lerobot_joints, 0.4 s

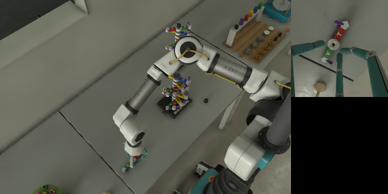R joints 111 -14 -120 83 -67 53 86, 384 265 802, 0 10 -99, -100 -2 0, 28, tips 0 -47 199, 6 3 199, -6 3 200. Torso joints 289. Base. Camera 35 449 1936, 42 -35 -84, -70 -71 -6
{"j1.pos": 111.0, "j2.pos": -14.5, "j3.pos": -120.4, "j4.pos": 83.1, "j5.pos": -66.8, "j6.pos": 53.5, "j7.pos": 85.6, "grip.pos": 16, "thumb_x.pos": 0.0, "thumb_y.pos": -47.2, "thumb_z.pos": 199.2, "index_x.pos": 5.9, "index_y.pos": 3.4, "index_z.pos": 199.3, "middle_x.pos": -5.8, "middle_y.pos": 3.5, "middle_z.pos": 199.7, "t1.pos": 289.2, "forward.pos": 0.0, "left.pos": 0.0, "turn_left.pos": 0.0}

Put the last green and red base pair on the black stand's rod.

{"j1.pos": 107.7, "j2.pos": -14.6, "j3.pos": -120.7, "j4.pos": 81.9, "j5.pos": -70.1, "j6.pos": 53.5, "j7.pos": 86.5, "grip.pos": 15, "thumb_x.pos": 0.0, "thumb_y.pos": -47.4, "thumb_z.pos": 199.2, "index_x.pos": 5.2, "index_y.pos": 3.9, "index_z.pos": 199.1, "middle_x.pos": -4.9, "middle_y.pos": 3.3, "middle_z.pos": 199.5, "t1.pos": 289.1, "forward.pos": -0.1, "left.pos": 0.2, "turn_left.pos": 0.0}
